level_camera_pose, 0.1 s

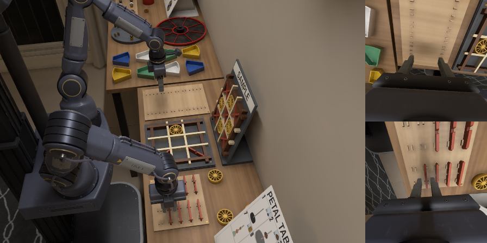R -76 1020 596, 0 100 0, 99 0 13, 22. L -127 961 1171, 0 100 0, 18 0 -98, 64. Base. Camera 1073, -2 72 70, 100 3 0
R481755399500600500599500513022 L468740543500600500518500402064 B500500500

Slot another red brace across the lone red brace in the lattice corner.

R481758399
